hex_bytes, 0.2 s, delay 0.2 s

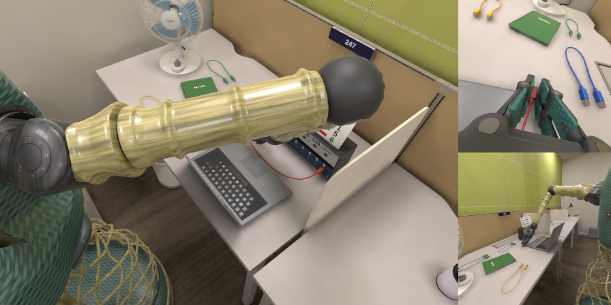R 72 864 817, -40 64 66, 85 0 52, 13. Base. Camera 895, 1 78 63, 100 -1 0

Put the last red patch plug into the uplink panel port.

88C7F57848287F7859F11800800800
